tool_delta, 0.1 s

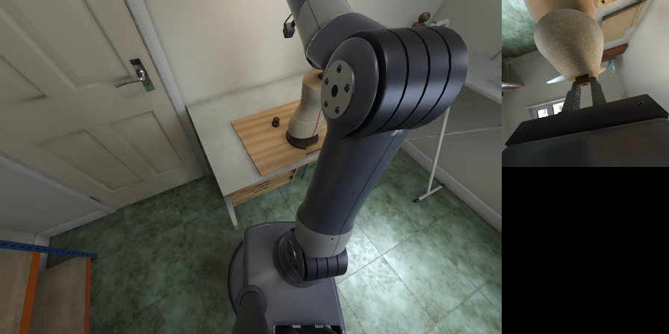R 250 208 581, 73 58 35, -43 0 90, 21. Base. Camera 664, 0 85 53, 100 0 0

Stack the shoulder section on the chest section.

R503500503500499500479 B500500500
